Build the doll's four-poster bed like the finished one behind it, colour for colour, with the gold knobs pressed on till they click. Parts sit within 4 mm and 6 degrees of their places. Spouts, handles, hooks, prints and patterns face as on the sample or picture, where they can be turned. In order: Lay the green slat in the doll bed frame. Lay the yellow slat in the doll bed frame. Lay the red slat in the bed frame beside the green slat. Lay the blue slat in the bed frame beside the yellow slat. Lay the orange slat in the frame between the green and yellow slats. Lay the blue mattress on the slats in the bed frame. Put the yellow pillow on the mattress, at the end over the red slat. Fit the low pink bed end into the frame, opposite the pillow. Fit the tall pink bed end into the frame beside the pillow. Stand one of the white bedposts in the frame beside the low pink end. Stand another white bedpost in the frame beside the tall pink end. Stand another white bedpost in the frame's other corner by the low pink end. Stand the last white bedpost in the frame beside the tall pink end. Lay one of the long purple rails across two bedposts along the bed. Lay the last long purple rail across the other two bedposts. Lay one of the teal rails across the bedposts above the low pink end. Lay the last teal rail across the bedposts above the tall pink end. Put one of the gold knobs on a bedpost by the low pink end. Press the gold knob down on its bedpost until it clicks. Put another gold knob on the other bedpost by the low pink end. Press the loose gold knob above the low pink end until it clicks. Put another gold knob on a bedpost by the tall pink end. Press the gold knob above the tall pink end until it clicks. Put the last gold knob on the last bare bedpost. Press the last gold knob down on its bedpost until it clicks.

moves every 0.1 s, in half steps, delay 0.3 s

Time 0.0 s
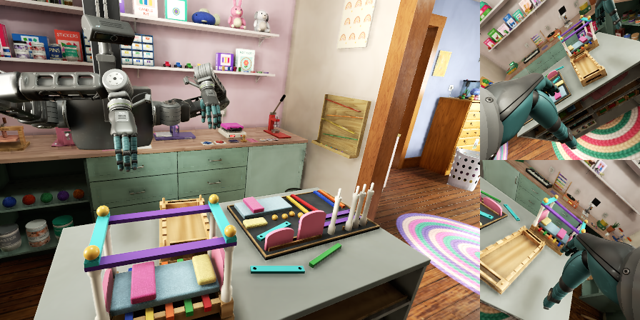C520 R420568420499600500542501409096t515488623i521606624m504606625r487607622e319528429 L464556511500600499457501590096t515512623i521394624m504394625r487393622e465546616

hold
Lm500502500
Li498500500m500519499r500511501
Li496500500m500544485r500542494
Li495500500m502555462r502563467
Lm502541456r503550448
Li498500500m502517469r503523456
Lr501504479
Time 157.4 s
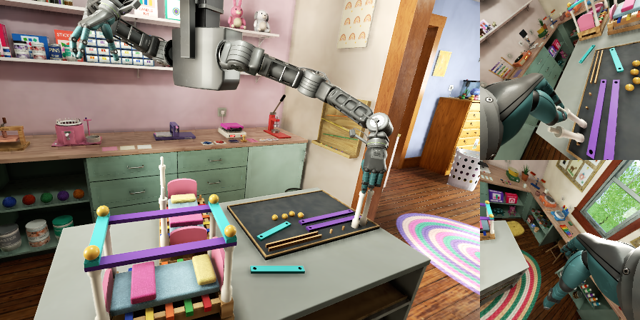C520 R382499463500600501445501417096t515488623i521606624m504606625r487607622e338459554 L605589440500600500534500594000t515465624i516445625m506456573r490460565e572512534

Lm500500497r500500497
Lm500500497
L500490500m500500497r500499498
L500474500
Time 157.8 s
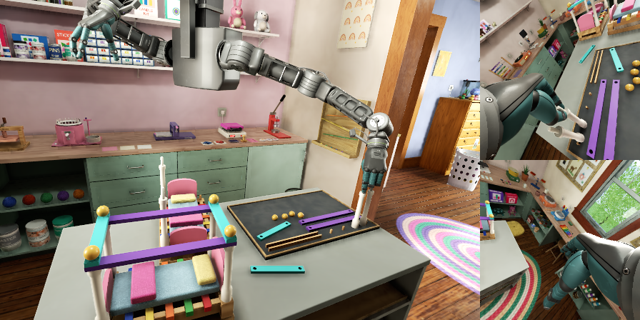C520 R382499463500600501445501417096t515488623i521606624m504606625r487607622e338459554 L605589440500600500534500594000t515464624i516446626m506456569r490460561e572512534

L494462499
L483458494m500499499r499499499
L464460485e505482515
L441464478500498502500
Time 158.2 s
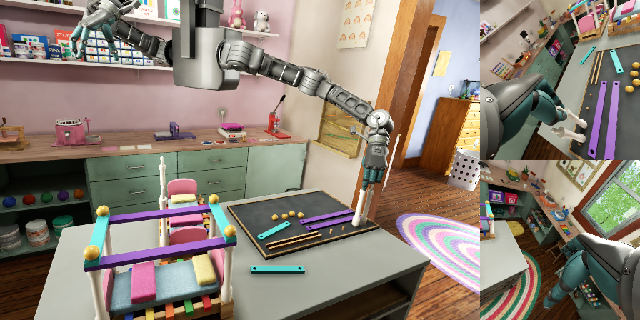C520 R382499463500600501445501417096t515488623i521606624m504606625r487607622e338459554 L605585440500600500534500594000t515464624i516446626m507456566r490459559e572511534

L422468471
L411470467500498500500
L406474463500498500500e505466495
L404476463500496502500e503472486
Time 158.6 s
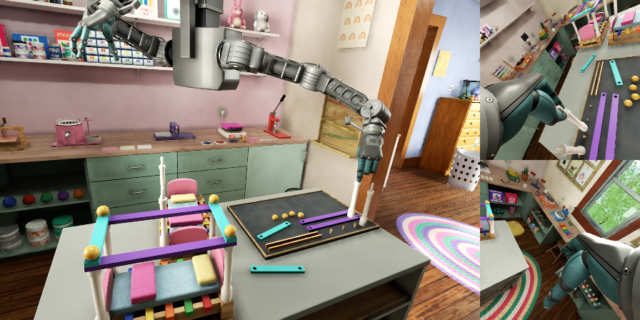C520 R382499463500600501445501417096t515488623i521606624m504606625r487607622e338459554 L595576436500600500533500594000t515464624i516445626m507455565r489458558e573506538

L404478463e502474476
L404478463500498502500e501470471
L419484471e499476469
L447488481500498500500e499488479
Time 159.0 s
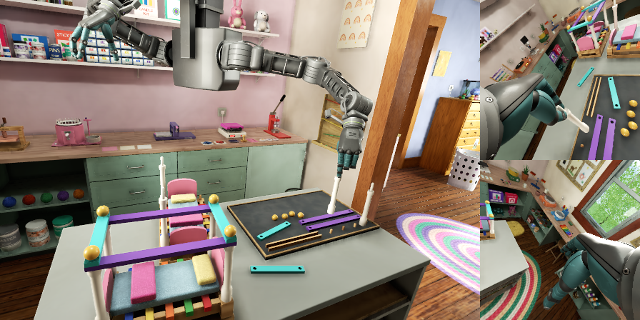C520 R382499463500600501445501417096t515488623i521606624m504606625r487607622e338460554 L574570428500600500531500595000t515464624i516445626m507455565r489458558e575498537

L466492486
L474496490
L472494489
L474492490e499480485
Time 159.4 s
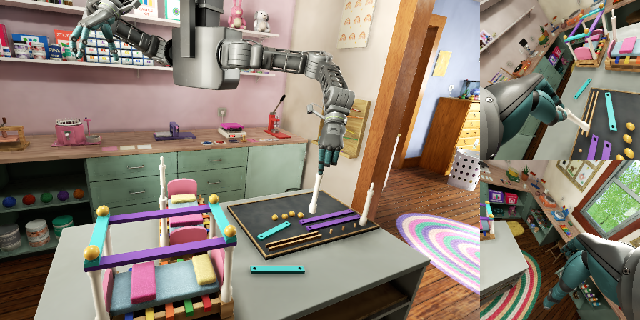C520 R382499463500600501445501417096t515488623i521606624m504606625r487607622e338459554 L559567422500600500530500595000t515464624i516445626m507455565r489458558e575493531

Re500502500 L476494490500498500500e494446472
L480494491e490424463
L483494492e483418457
L481498493e478424456
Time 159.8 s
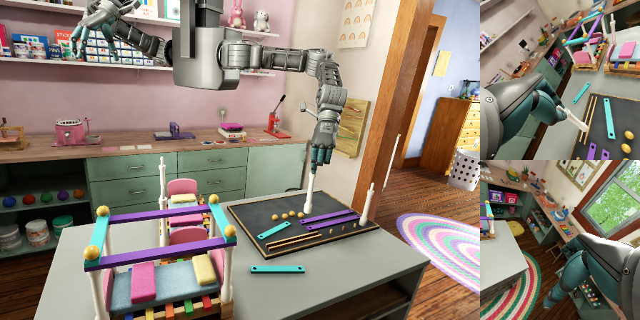C520 R382499463500600501445501417096t515488623i521606624m504606625r487607622e338459554 L554566420500600499530501596000t515464624i516445626m507455565r489458558e574491528

L481502495e478442462
L482500496e482460471
L483498494500498500500e484468474
L483498492e482470473
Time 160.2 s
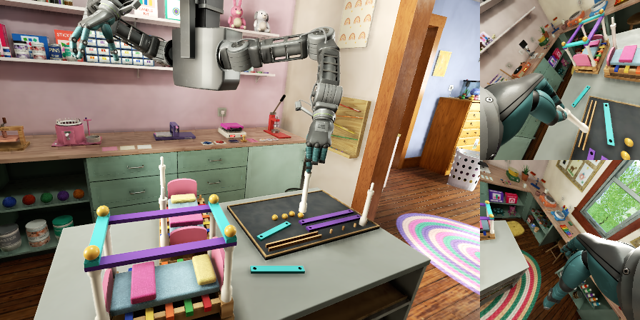C520 R383499463500600501445501417096t515488623i521606624m504606625r487607622e338459554 L549565418500600499529501596000t515464624i516445626m507455565r489458558e571474519

L485498494e481472475
L485498494e483476477
L483498494e483478477
L483498494e481476477
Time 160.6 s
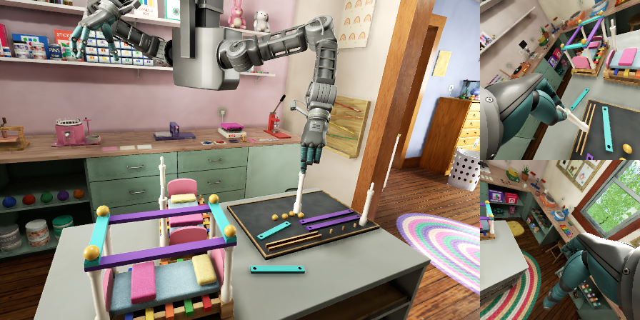C520 R382499463500600501445501417096t515488623i521606624m504606625r487607622e338459554 L545565416499600499528501596000t515464624i516445626m507455565r489458558e567466513

L478496491500498500500e474470471
L464494485e461462458
L453494481e448458449
L449494480500498500500
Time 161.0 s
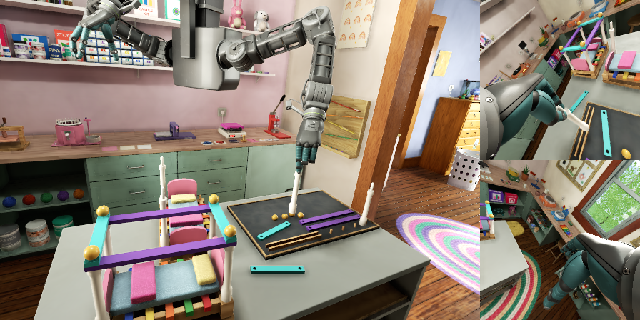C520 R382499463500600501445501417096t515488623i521606624m504606625r487607622e338459554 L541564415499600499528501596000t515464624i516445626m507455565r489458558e563461508

L441494478
L428494473500498500500
L418494466500498500500
L408496462500496500500
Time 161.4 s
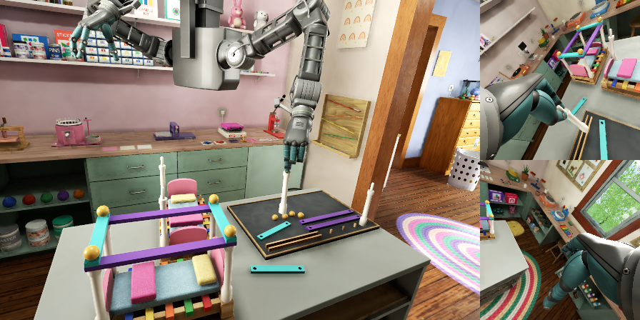C520 R382499463500600501445501417096t515488623i521606624m504606625r487607622e338459554 L531563411499600499527501596000t515464624i516445626m507455565r489458558e553452497

L404496461
L404498463500498500500
L408500464500496500500e413496459
L412504463e418504464
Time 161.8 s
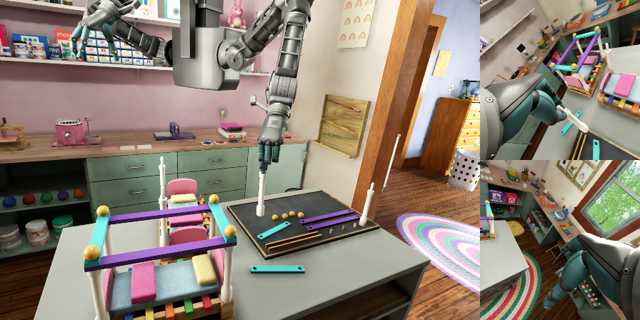C520 R383499463500600501445501417096t515488623i521606624m504606625r487607622e338459554 L512562403499600499525501597000t515464624i516445626m507455565r489458558e535446484

L421510469498498500500e429512469
L440518478e448518475
L462524485500498500500e468520480
L483524492
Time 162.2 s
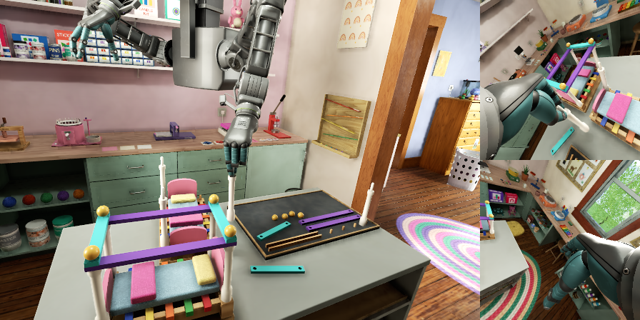C520 R382499463500600501445501417096t515488623i521606624m504606625r487607622e338459554 L492562395499600499523501597000t515464624i516445626m507455565r489458558e515445475

L497520497
L502512500
hold
hold
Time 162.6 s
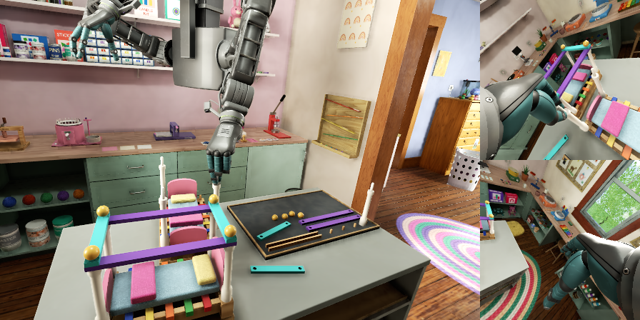C520 R382499463500600501445501417096t515488623i521606624m504606625r487607622e338459554 L484567392500600499522501597000t515464624i516445626m507455565r489458558e507449470

hold
hold
L498502500495500503500e518506500
L494502499491500504500e533510502
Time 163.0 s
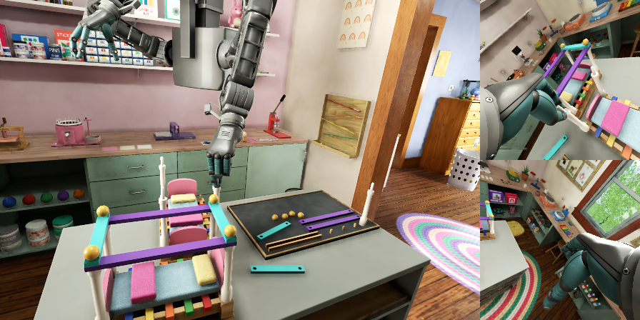C520 R382499463500600501445501417096t515488623i521606624m504606625r487607622e338459554 L484568392499600499522501597000t515464624i516445626m507455565r489458558e507450469

L494502499491500504500
L494500499493500503500
L496500499496500501500e520508501
L498502500496500501500t502494499
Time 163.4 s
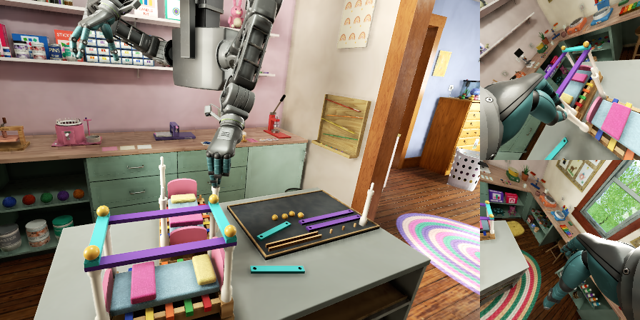C520 R382499463500600501445501417096t515488623i521606624m504606625r487607622e338459554 L484568392498600495522506597000t515464624i516445626m507455565r489458558e511451470

hold
hold
Lt501495498i501505498m500500501
Lt500497499i500503499r501500501
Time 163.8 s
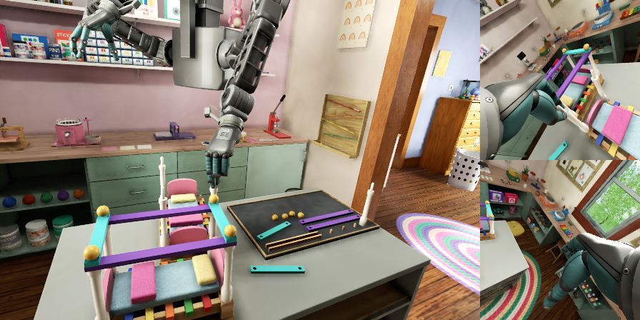C520 R382499463500600501445501417096t515488623i521606624m504606625r487607622e338459554 L483568392496600491522509597000t516464624i516446626m507455565r489458558e515453470

Lt500498499m500501502r501501502
Lt500495499i501504499m500501503r500501503
Lt500494498i501506498m500501501r500500501
L500500500504500499500t500493498i501507498r500499499
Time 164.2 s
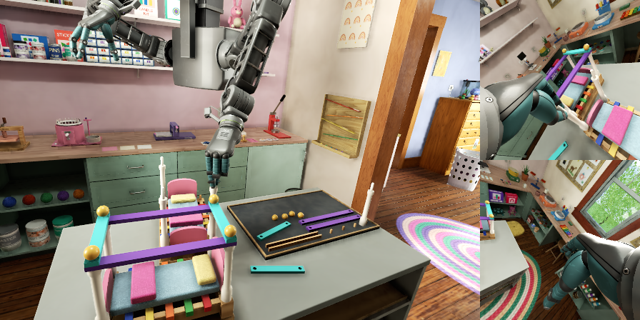C520 R382499463500600501445501417096t515488623i521606624m504606625r487607622e338459554 L483568392496600491522509597000t516464624i516445626m507455566r490458559e516453470

L498500500509500498500t500494498m500500498
L499504498i501506498
L500508500502500499500
L500510502t500496499i501505498
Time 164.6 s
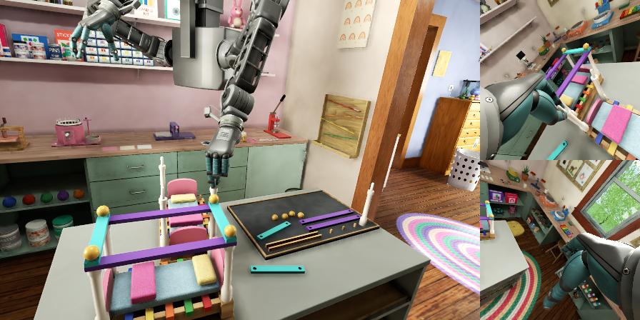C520 R382499463500600501445501417096t515488623i521606624m504606625r487607622e338459554 L483568392497600493522507597000t516464624i516445626m507457568r490458560e515453470

L498510500t500495499m500500501r500500501
L500512500t500494498i501506498
L501514502m500499500r500500499
L502514500t501493498i501507498
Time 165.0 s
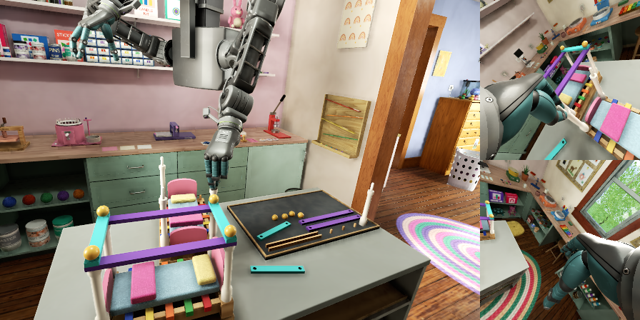C520 R382499463500600501445501417096t515488623i521606624m504606625r487607622e338459554 L482570391498600495522505597000t516464624i516446626m507456566r490458559e512453469

L502514500m500500499
L501516502m500500499
L499518504
L501520506
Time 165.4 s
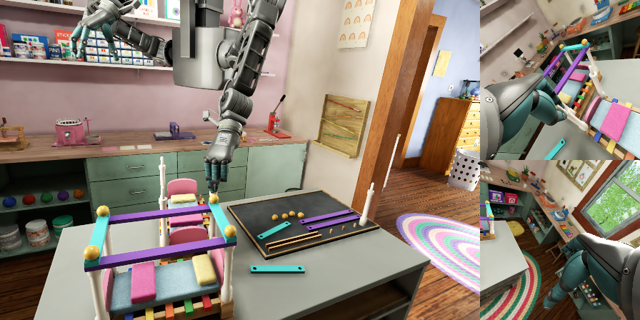C520 R382499463500600501445501417096t515488623i521606624m504606625r487607622e338459554 L483572391498600495522505597000t515464624i516445626m507455567r490458559e512454468

L502520509
L502520509
L500520508
L501516506
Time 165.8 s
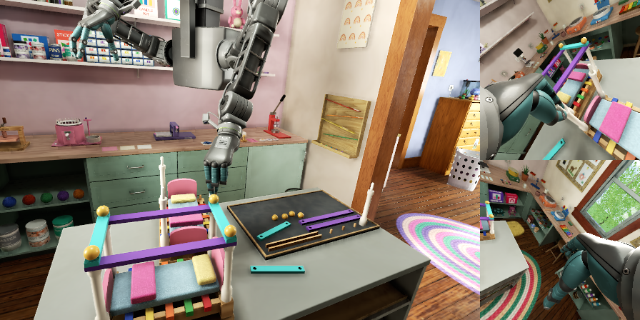C520 R382499463500600501445501417096t515488623i521606624m504606625r487607622e338459554 L483574391498600495522505597000t515463624i516445626m507456566r490458558e513456467

hold
L501512506
L501508504
L501506504
L501502502
L500498502
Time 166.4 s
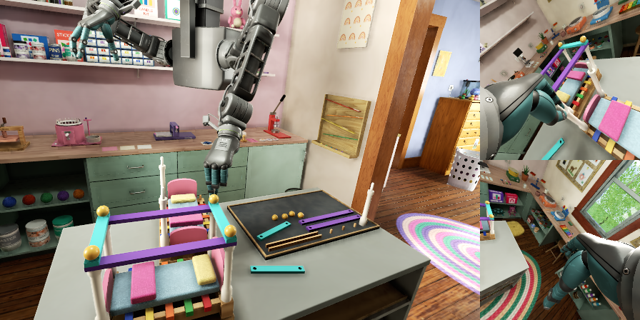C520 R383499463500600501445501417096t515488623i521606624m504606625r487607622e338459554 L483575392498600495522505597000t515463624i516445626m507456566r490458558e513457467

L500496500
hold
Lt502495499i501507498
Li501506498
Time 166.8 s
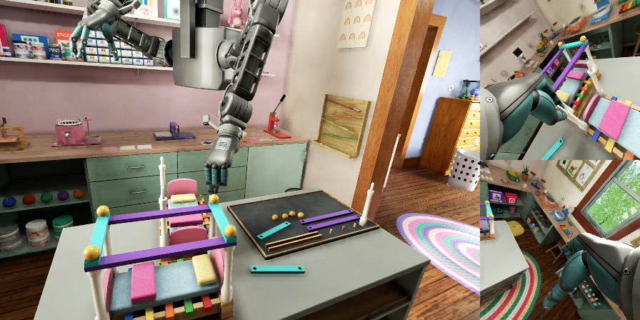C520 R382499463500600501445501417096t515488623i521606624m504606625r487607622e338459554 L483574392498600495522505597000t515464624i516445626m507456566r490458558e513457467

Lt501495499m500500501r500500501
Lt501497499i501504499
Lt500499500i500501500m500501500r500500501
L500496500t500501500i500499500m500500499r500500499
Lt500503500i499497500r500500499
Lt500505500i499495500
L500500500t500507499i499491499m500500502r500501503
L500496500t500503500r500501505
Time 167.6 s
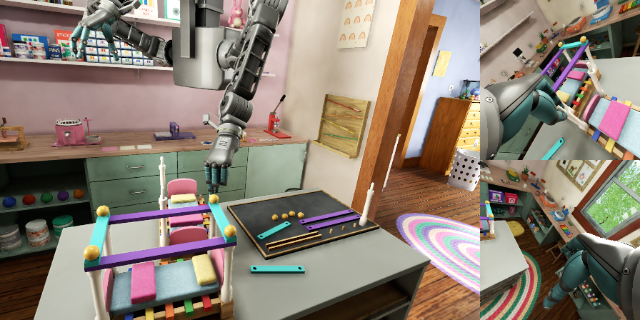C520 R382499463500600501445501417096t515488623i521606624m504606625r487607622e338459554 L483574392498600495522505597000t515465625i516445626m507456566r490458559e513456468

L500482500i500496500m500502505r500501505
L502466500r500501504
L506456501m500501504r500501503
L513458505500498500500r500500502
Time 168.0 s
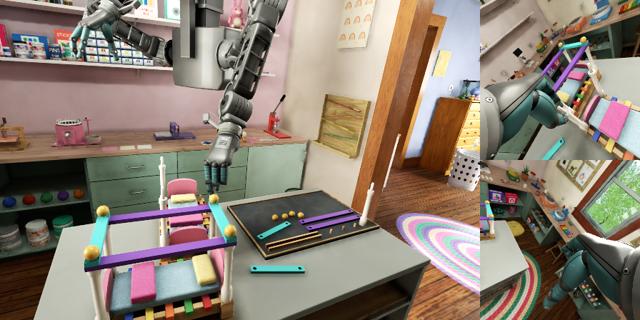C520 R382499463500600501445501417096t515488623i521606624m504606625r487607622e338459554 L483573392498600495522505597010t515471624i515437625m507456567r490459561e513456468

L534468514m500500502
L557476522m499499502
L579482531502498499500
L592488536502496499500
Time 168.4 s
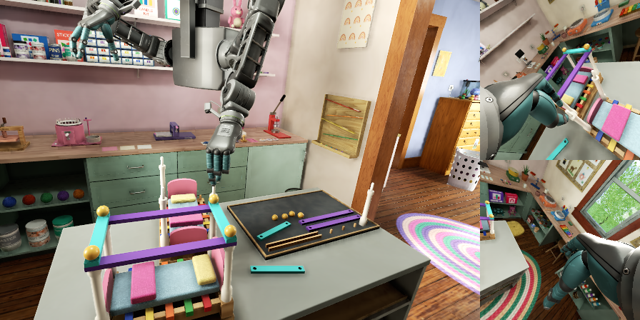C520 R382499463500600501445501417096t515488623i521606624m504606625r487607622e338459554 L484565392498600495522505597009t515471625i516436626m507457572r490460566e513449471

L598494539
L599498542502498500500
L599500540502496500500
L599500540
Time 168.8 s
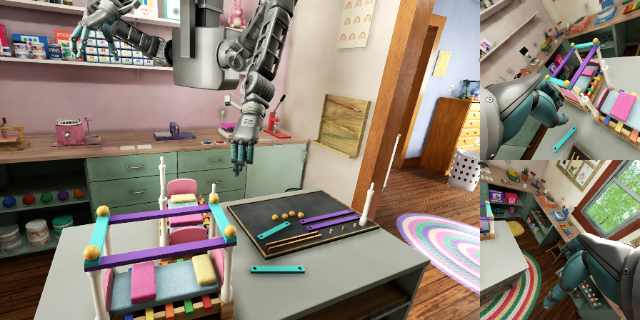C520 R382499463500600501445501417096t515488623i521606624m504606625r487607622e338459554 L500561398498600496520505598009t515471625i516436626m506457574r490460566e525445479

L599500540
L599502540502496499500
L599504540
L599504540500496498500
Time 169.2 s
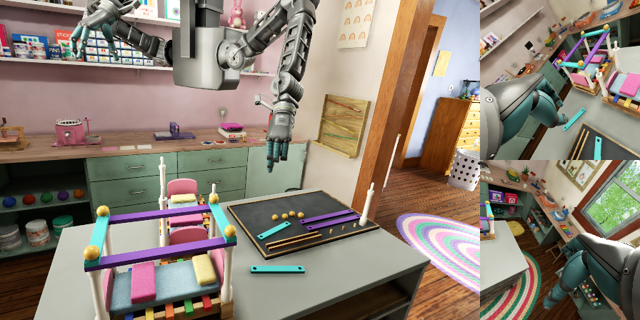C520 R382499463500600501445501417096t515488623i521606624m504606625r487607622e338459554 L522560407498600496518504598009t515471625i516436626m506457574r490460566e542446490

L599506540500496500500
L599508540502498500500
L599510540502498499500
L599512540502496499500e534528547
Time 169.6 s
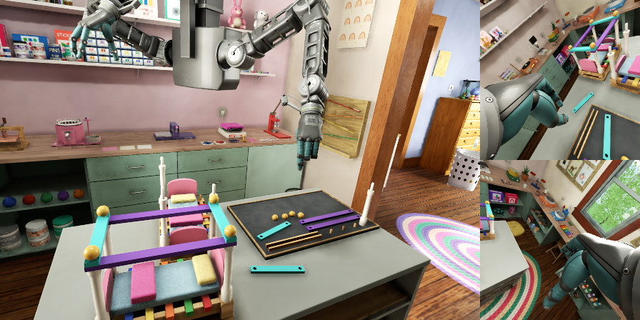C520 R382499463500600501445501417096t515488623i521606624m504606625r487607622e338459554 L544561416499600497516503599009t515471625i516436626m506457574r490460566e554448503

L599512540
L599514540500496500500
L600514538500496498500
L598516539
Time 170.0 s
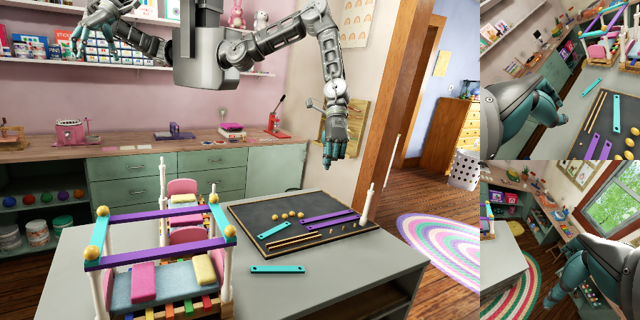C520 R382499463500600501445501417096t515488623i521606624m504606625r487607622e338459554 L566563425499600498514502599009t515471625i516436626m506457574r490460566e563454514

L598516539502498499500
L598518539502496500500
L594522537
L585526532500498498500
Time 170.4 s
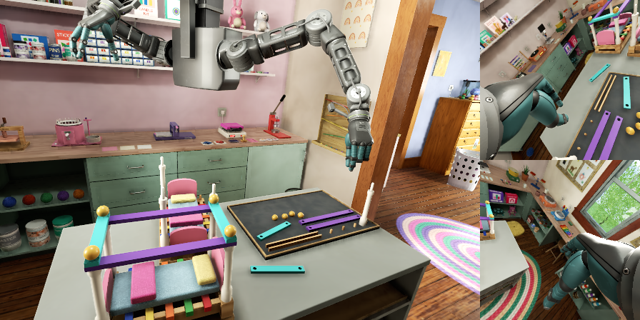C520 R382499463500600501445501417096t515488623i521606624m504606625r487607622e338459554 L588566434500600498512502599009t515471625i516436626m506457574r490460566e568461522

L564530525500498498500
L543534516
L520532509
L508524502
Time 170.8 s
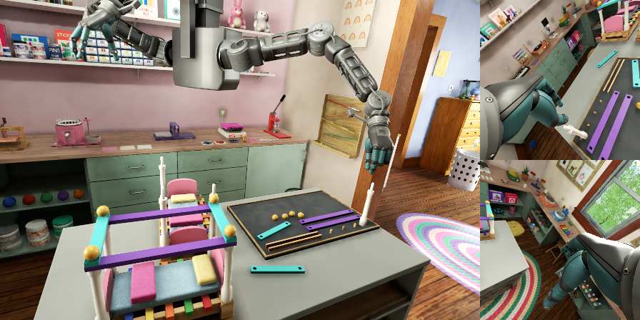C520 R382499463500600501445501417096t515488623i521606624m504606625r487607622e338459554 L608571442499600499510501600009t515471625i516436626m506457574r490460566e572470525

L502514500
L500506500
L500502500
hold
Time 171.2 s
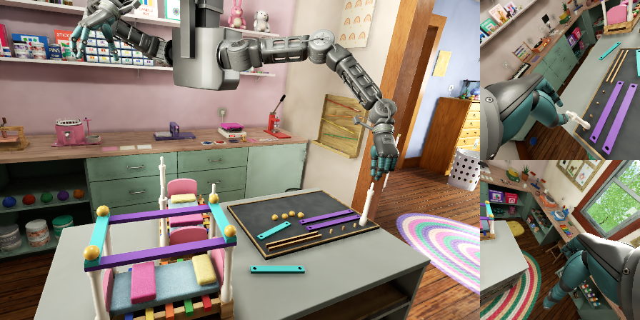C520 R382499463500600501445501417096t515488623i521606624m504606625r487607622e338459554 L614578444499600499509501600009t515471625i516436626m506457574r490460566e573477523

hold
L499508498
L497518495
L497522495
